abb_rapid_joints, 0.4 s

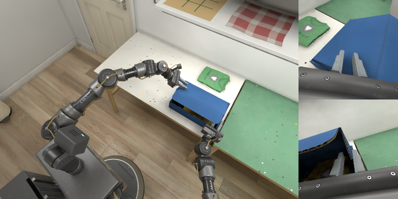R joints 74 56 -90 101 20 -39 79, 741 -347 130, 100 8 -1, 8 -100 -6, 22. L joints 105 1 -114 42 -20 35 102, 783 -60 181, 37 -74 -57, -89 -45 0, 22. Torso joints 534. Base. Camera 172 -312 1060, 37 35 -86, 67 -75 -1
T_ROB_R: MoveAbsJ [73.8,56.0,-89.9,100.9,19.6,-38.6,79.4], vmax, fine, tool0;
T_ROB_R: g_MoveTo 22.4;
T_ROB_L: MoveAbsJ [105.4,1.3,-114.4,41.7,-20.3,35.4,102.4], vmax, fine, tool0;
T_ROB_L: g_MoveTo 22.3;
Set_torso [534.1];
Set_base [0.0,0.0,0.0];

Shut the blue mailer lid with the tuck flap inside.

T_ROB_R: MoveAbsJ [71.8,59.9,-89.6,108.5,22.9,-41.6,75.9], vmax, fine, tool0;
T_ROB_L: MoveAbsJ [105.4,1.2,-114.5,41.6,-20.3,35.4,102.4], vmax, fine, tool0;
T_ROB_L: g_MoveTo 22.5;
